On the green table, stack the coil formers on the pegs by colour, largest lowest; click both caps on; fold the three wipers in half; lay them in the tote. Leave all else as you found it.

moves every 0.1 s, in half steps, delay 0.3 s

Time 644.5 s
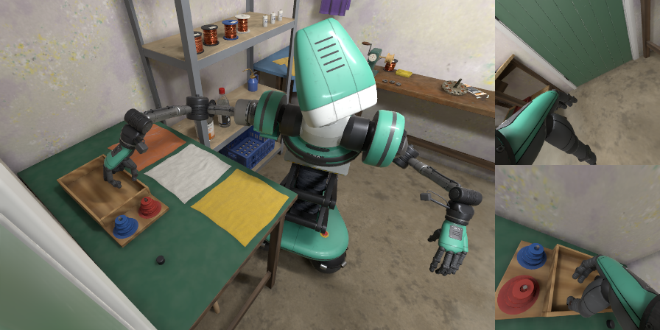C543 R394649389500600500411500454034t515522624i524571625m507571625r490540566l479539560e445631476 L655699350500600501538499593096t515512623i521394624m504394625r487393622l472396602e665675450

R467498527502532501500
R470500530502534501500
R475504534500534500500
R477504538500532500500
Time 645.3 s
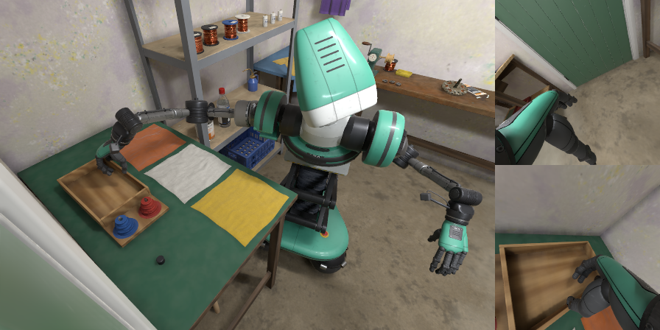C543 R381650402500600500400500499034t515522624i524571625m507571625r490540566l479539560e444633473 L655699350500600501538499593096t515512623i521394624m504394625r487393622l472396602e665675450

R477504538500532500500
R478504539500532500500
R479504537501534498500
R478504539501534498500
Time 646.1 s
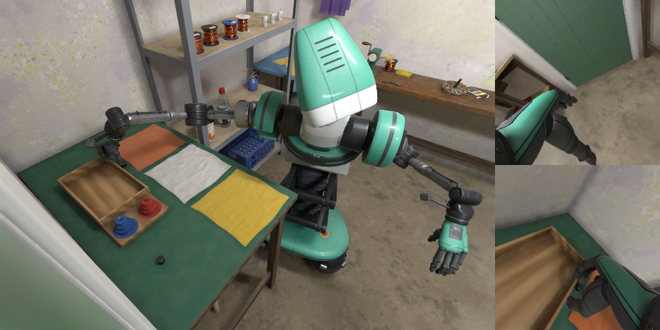C543 R372652418500600500411500545034t515522624i524571625m507571625r490540566l479539560e443635469 L655699350500600501538499593096t515512623i521394624m504394625r487393622l472396602e665675450

R489526564500526500500
R494542552500518500500
R497548532500510500500
R500544516
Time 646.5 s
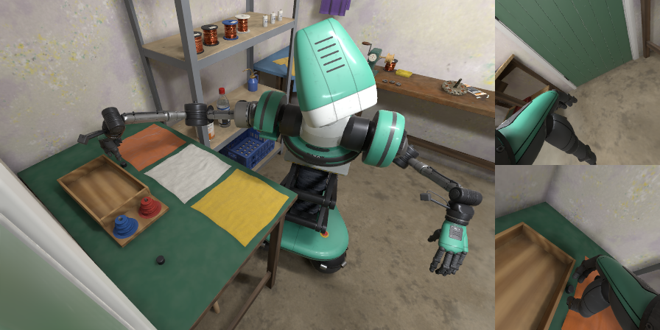C543 R368654428500600500423499564034t515522624i524571625m507571625r490540566l479539560e444635470 L655699350500600501538499593096t515512623i521394624m504394625r487393622l472396602e665675450

R501528506
R502512501
hold
hold
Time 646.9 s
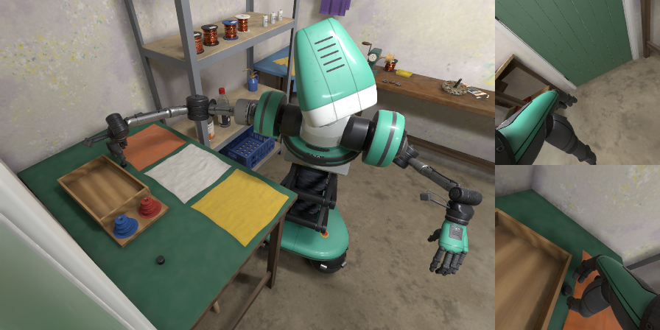C543 R367663434500600500427500569034t515522624i524571625m507571625r490540566l479539560e445631477 L655699350500600501538499593096t515512623i521394624m504394625r487393622l472396602e665675450

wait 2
R500500500
R500504500
R502508501
R502510501
R500510500
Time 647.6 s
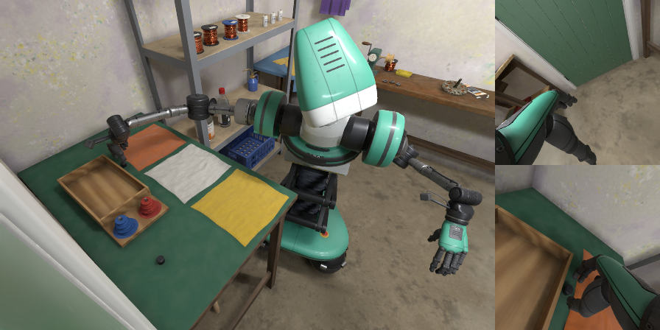C543 R368664434500600500427500569034t515522624i524571625m507571625r490540566l479539560e445631478 L655699350500600501538499593096t515512623i521394624m504394625r487393622l472396602e665675450

R501510498
R500510500
R500508500
R500510500
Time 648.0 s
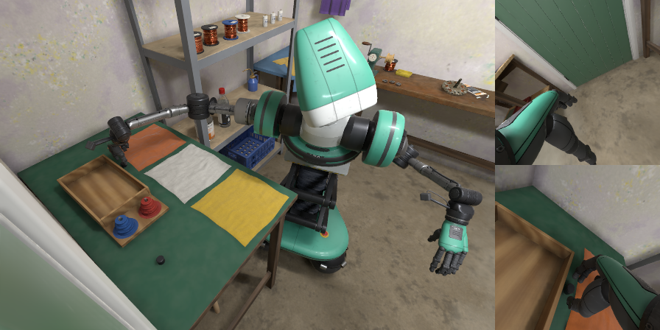C543 R368666434500600500427500569034t515522624i524571625m507571625r490540566l479539560e445630478 L655699350500600501538499593096t515512623i521394624m504394625r487393622l472396602e665675450

R500510500
R500510500
R502506501
R502504501
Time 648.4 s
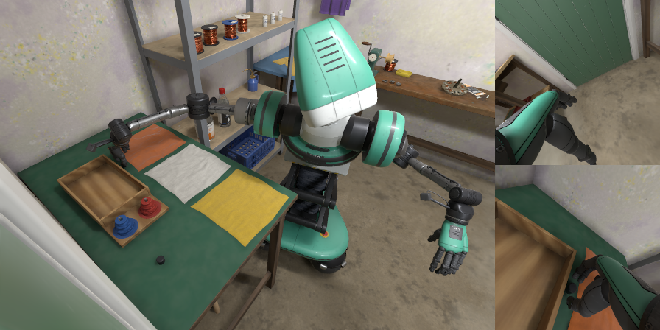C543 R368668434500600500427500569034t515522624i524571625m507571625r490540566l479539560e445630478 L655699350500600501538499593096t515512623i521394624m504394625r487393622l472396602e665675450

R500502500
R500502500
R500502500
R500502500
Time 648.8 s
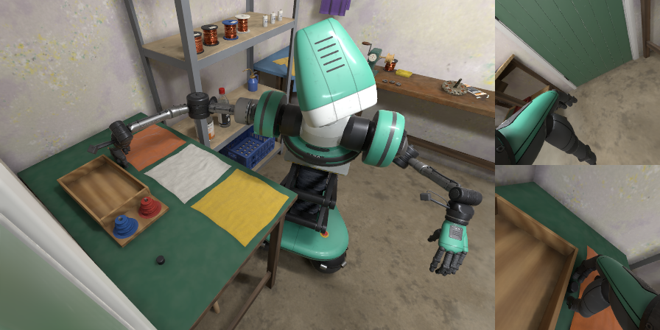C543 R368670434500600500427500569034t515522624i524571625m507571625r490540566l479539560e445630479 L655699350500600501538499593096t515512623i521394624m504394625r487393622l472396602e665675450

R500502500
R500504500
hold
R500502500
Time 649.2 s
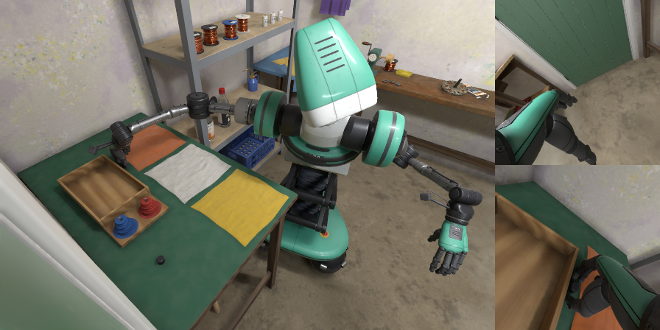C543 R368671434500600500427500569034t515522624i524571625m507571625r490540566l479539560e445630479 L655699350500600501538499593096t515512623i521394624m504394625r487393622l472396602e665675450

R500502500
R500504500
R500504500
hold
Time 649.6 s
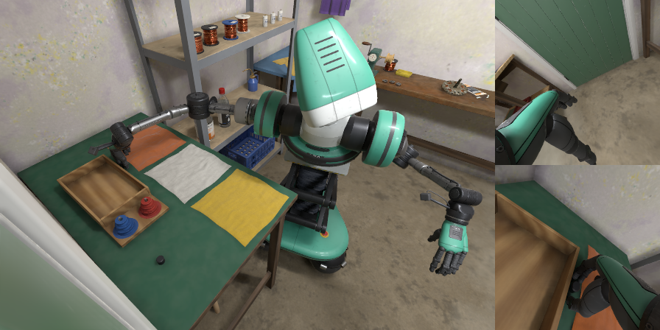C543 R368671434500600500427500569034t515522624i524571625m507571625r490540566l479539560e445630479 L655699350500600501538499593096t515512623i521394624m504394625r487393622l472396602e665675450

hold
R502500504
R502498507
hold
hold
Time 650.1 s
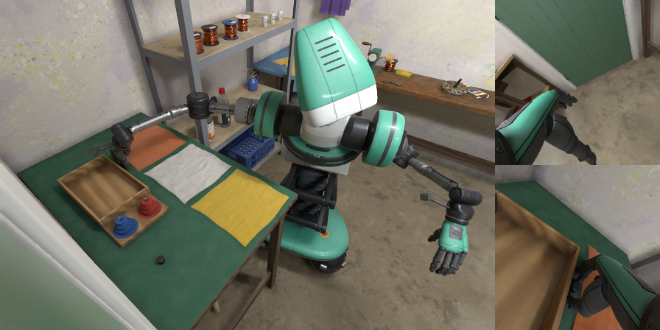C543 R368672434500600500427500569034t515522624i524571625m507571625r490540566l479539560e445630479 L655699350500600501538499593096t515512623i521394624m504394625r487393622l472396602e665675450

hold
Rt500505500i500496500m500495500
hold
Rt500505500i500496500m500495500
Rt500504500i500496500m500495500
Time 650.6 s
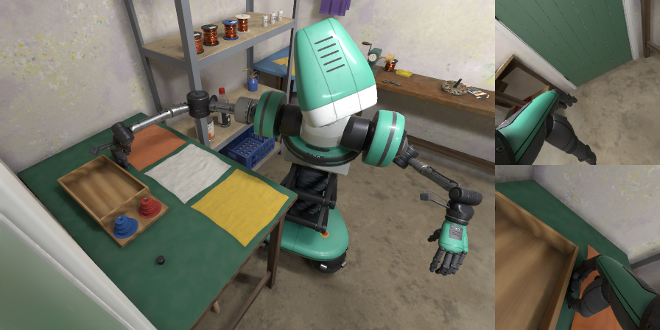C543 R368672435500600500427500569034t515522624i524571625m507571625r490540566l479539560e446629480 L655699350500600501538499593096t515512623i521394624m504394625r487393622l472396602e665675450

Rt500504500i500496500m500495500
Rt500504500i500496500m500495500
Rt500504500i500496500m500495500
Rt500499500i500501500m500495500
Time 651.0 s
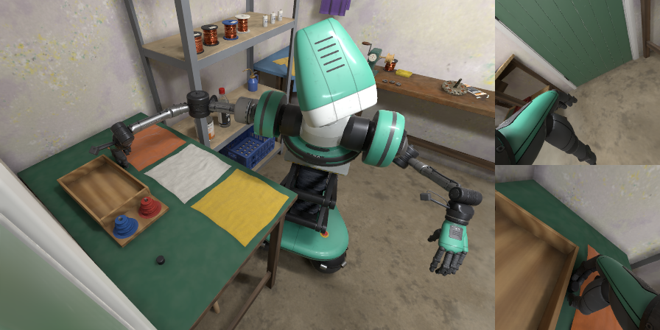C543 R368672435500600500427500569022t515528624i524566625m506564625r490540566l479539560e446629480 L655699350500600501538499593096t515512623i521394624m504394625r487393622l472396602e665675450

Ri500501500m500495500
Rt501515496i499493498m499495497r500500499l500500499
Rt502526491i498487496m499491494r500500497l500500497
Rt501518494i499491497m499494496l501500497
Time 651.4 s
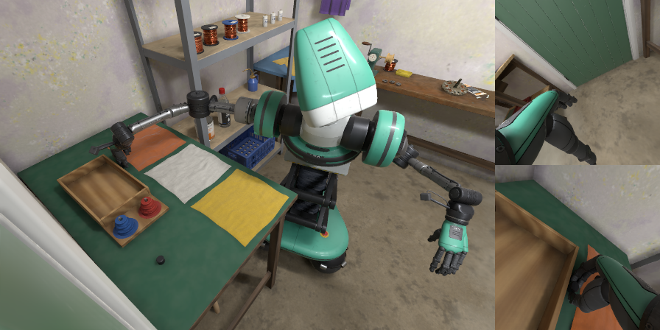C543 R368672435500600500427500569016t515530625i524563626m507559626r490540566l479539560e446629480 L655699350500600501538499593096t515512623i521394624m504394625r487393622l472396602e665675450

Rt502518493i498488496m500494497r500500497
Rt503520492i498485495m500494497r500500497l501501498
Rt503522491i497483494m500493497r500500497l500500498
Ri497482494r500500497l500500498
